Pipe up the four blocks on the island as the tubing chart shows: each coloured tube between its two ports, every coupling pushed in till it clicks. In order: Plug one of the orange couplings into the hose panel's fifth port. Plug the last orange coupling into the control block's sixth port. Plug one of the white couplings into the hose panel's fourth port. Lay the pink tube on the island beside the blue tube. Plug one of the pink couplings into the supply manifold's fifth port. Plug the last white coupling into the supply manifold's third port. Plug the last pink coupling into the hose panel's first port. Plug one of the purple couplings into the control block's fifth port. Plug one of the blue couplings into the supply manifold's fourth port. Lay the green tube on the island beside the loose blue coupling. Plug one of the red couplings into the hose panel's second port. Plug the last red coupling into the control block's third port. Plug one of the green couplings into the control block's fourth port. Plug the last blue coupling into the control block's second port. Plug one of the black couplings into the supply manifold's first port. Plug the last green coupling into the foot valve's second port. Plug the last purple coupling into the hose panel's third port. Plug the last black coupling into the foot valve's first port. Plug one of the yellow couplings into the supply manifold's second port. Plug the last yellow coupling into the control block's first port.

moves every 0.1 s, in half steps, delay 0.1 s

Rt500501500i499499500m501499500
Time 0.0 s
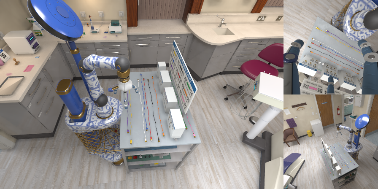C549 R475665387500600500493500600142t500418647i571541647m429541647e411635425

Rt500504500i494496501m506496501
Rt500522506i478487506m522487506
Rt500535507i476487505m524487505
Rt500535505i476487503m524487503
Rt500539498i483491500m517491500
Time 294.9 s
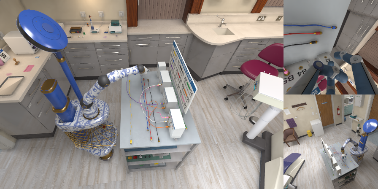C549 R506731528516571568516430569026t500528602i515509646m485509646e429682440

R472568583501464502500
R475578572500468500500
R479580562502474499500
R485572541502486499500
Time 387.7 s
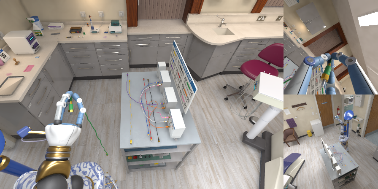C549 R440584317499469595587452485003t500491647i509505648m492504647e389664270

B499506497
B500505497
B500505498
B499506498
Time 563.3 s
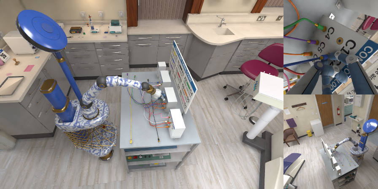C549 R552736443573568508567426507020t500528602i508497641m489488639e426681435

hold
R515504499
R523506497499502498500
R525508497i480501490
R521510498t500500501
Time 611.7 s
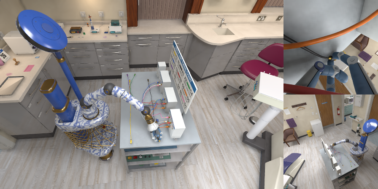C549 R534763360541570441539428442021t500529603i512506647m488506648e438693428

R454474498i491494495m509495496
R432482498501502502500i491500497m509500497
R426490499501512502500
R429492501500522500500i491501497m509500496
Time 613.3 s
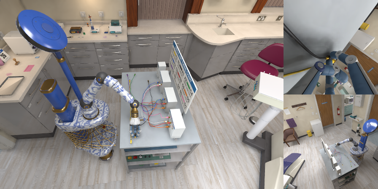C549 R488762367503570429502429430019t500529603i511500646m488502647e424679445

Rt500500499
hold
Ri507504500m496502500
Rt500500501i510505499m493504500
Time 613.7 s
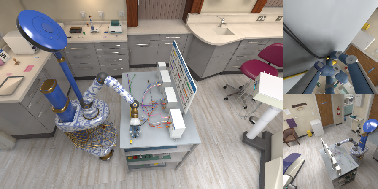C549 R488762367503571429502429429019t500529602i511501646m488502647e424679445

Ri510505499m491505500
Ri506505500m495504501
Ri499503501m501502500
Ri496502502m504502500
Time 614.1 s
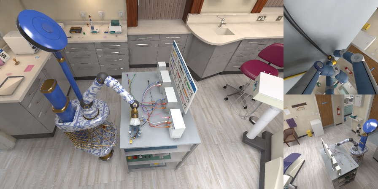C549 R488763366502571430502429429031t500529603i521507645m480507647e424680445

Ri495501501
hold
hold
hold
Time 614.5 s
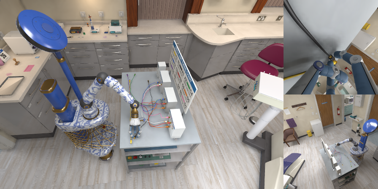C549 R488763366502571430502429429027t500529603i516508647m484508647e424680445

R501474502
R503450505500498500500
R511440517500490500500
R522442531500482500500
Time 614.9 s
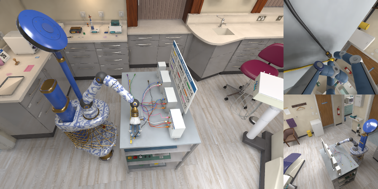C549 R488757367503571430503430429027t500529603i515508646m484508647e421678445

R527448542500474500500
R529454546500466500500
R529458546498462501500
R532458547498462501500
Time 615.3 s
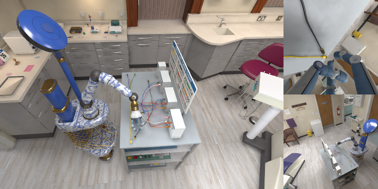C549 R494746375516571431516430431027t500529603i515508646m484508647e413673445

R533460548500464500500
R531462549502464499500
R528464553502462499500
R527468554500462500500
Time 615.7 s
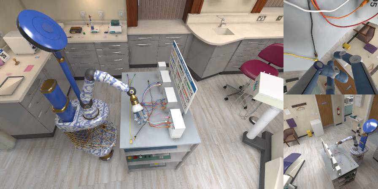C549 R501738386534571438534429438027t500529603i515508646m484508647e404669443

R526472557500462500500
R526476557500464500500
R523480560500462500500
R522482563502462499500
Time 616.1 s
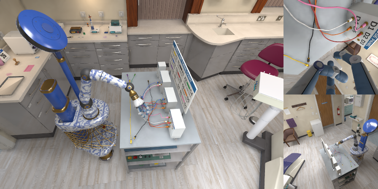C549 R507731400551571451552429452027t500529603i515508646m484508647e397666441

R520486564502462499500
R519490566500462500500
R517494565500462500500
R517496565502462499500
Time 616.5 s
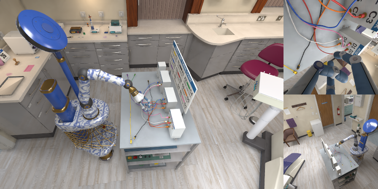C549 R511728413562571465562429466027t500529603i515508646m484508647e394666440

R514496564502462499500
R513498567501462502500
R510498566501464502500
R511498568502462499500
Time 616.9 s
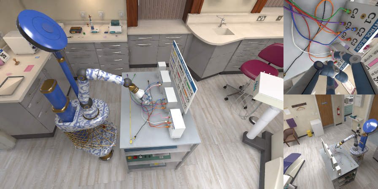C549 R515728427569571483569429484027t500529603i515508646m484508647e393665439

R509498569502462499500
R509500567500462500500
R508502570500462500500
R507502568502460499500
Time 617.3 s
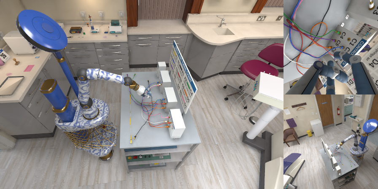C549 R517727442571571502571429503027t500529603i515508646m484508647e393665439

R504500567503462501500
R502500568501462502500
R501502571500462500500
R502502568502462499500
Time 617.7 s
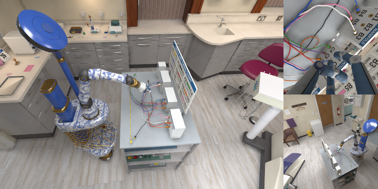C549 R517727458567571522567430522027t500529603i515508646m484508647e396666439

R500502567502462499500
R500502569500462500500
R500502569500462500500
R502504568500460500500
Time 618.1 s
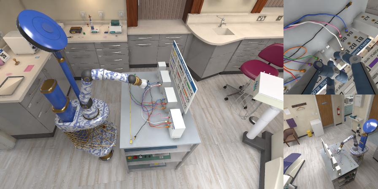C549 R517728473559571539559429540027t500529603i515508646m484508647e401668439

R502504568502462499500
R501506571503462501500
R501510571501462502500
R504514567500462500500
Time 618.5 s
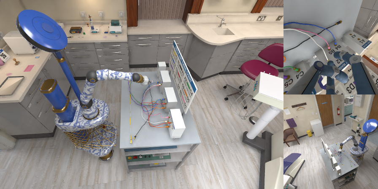C549 R517729489545571554545429555027t500529603i515508646m484508647e410671439

R504518567502462499500
R506526566502462499500
R508534565500462500500
R508538561500464500500
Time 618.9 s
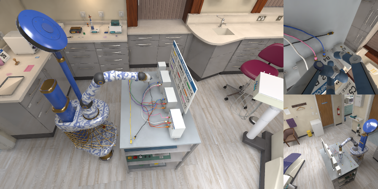C549 R517733503528571564528430565027t500529603i515508646m484508647e422678441

R510546556502464499500
R510552553502466499500
R511560555502474499500
R509564554502486499500
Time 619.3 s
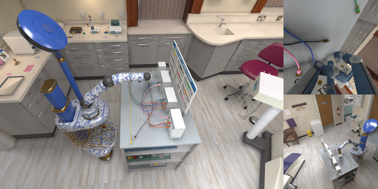C549 R518742516510571570510430570027t500529603i515508646m484508647e436690445

R503560538500494500500
R503552519
R500532504
R500510500
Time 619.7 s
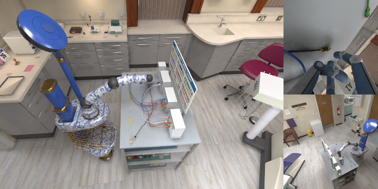C549 R519755524505571570505430571027t500529603i515508646m484508647e442698449

hold
hold
R495516498500504500500
R489532496500506500500
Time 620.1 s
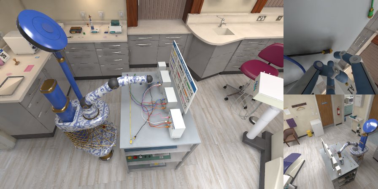C549 R519757524505571570505430571027t500529603i515508646m484508647e442698448

R492536497e495494498
R497532499500502500500e501502502
R500518500e501502502
R499508498m500500499
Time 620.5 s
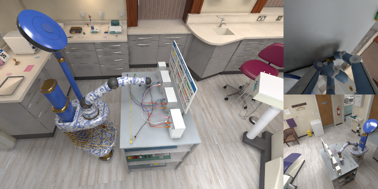C549 R518763524507571570507429570027t500529603i515509646m485509647e442697448

Ri500497500m501497499
Ri500495500m501495498
Ri498493500m503493498
Ri485487492m516487491
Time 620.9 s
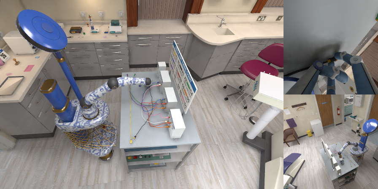C549 R518763524508571570507429570028t500529603i515511647m485510647e442697448

Rm516489492
Ri488489493m511491494
Ri490490494m508494496
hold
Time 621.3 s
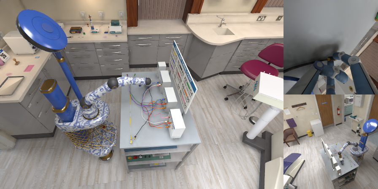C549 R518763524508570571507429570021t500529603i512507646m489506645e442697448

hold
Ri491490494m507495496
Rt500500499m507495497
Ri491489494m506495497
Ri492489494
hold
Rm505495498
Ri493489495
R501508497m504495498
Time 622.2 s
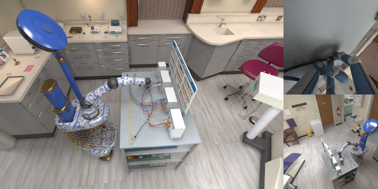C549 R518763524508570571507429570021t500529602i512507646m489506645e442697448

R501504497i493488494
hold
Rt500500499i494490495m504497498
Rt500499499
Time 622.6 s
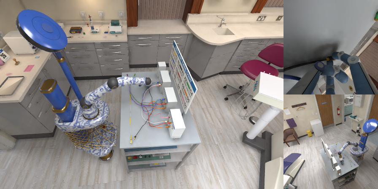C549 R518763524508570571507429570020t500529602i512505646m488504645e442697448

hold
Ri491495498m509496498
Ri485493493m516494493
Rt500501501
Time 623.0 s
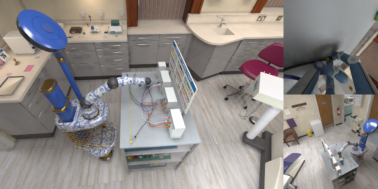C549 R518763524508571571507429570019t500528601i512505646m489504646e442697448

hold
Ri484492491
hold
hold
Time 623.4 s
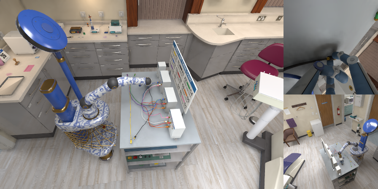C549 R518762524508571570507429570019t500529602i512505647m490504646e442697448

Rt500499499
hold
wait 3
R500492500500506500500t500501501
R498476501500514500500
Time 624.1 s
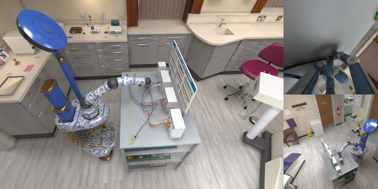C549 R518762524508571570508429570018t500528601i512505647m490504646e442697448

R500466500500524500500i484495492m514497493
R499462498498532501500i484498492m514500494
R503466492498534501500
R506466490500536500500
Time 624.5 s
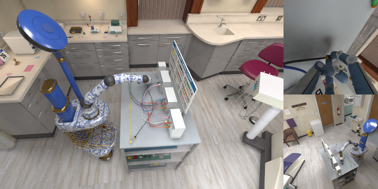C549 R518756523521571567521429568018t500529602i512501646m490500645e436690448

R509468491500536500500
R508470489499536498500
R510470488499536498500
R510470488500536500500
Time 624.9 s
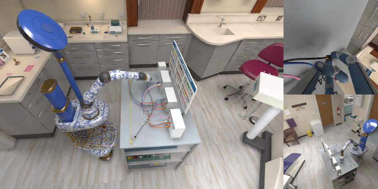C549 R521749521538571560538429560018t500529602i512501646m490500645e427683451

R511470490498534501500
R511472490498536501500
R513470489499536498500
R511472490499536498500
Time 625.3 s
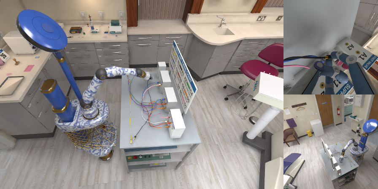C549 R524743518551571548552430548018t500529602i512502646m490500645e420679456

R512470492500536500500
R512470492500536500500
R513472491497536499500
R513472491497536499500
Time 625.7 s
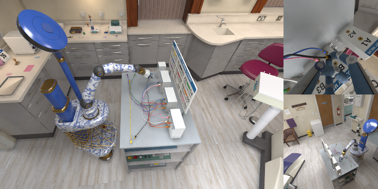C549 R527737516562571533563429532018t500529602i512502646m490500645e414678463

R514472493499536498500
R516472492500536500500
R519474493498536501500
R522482494497532499500
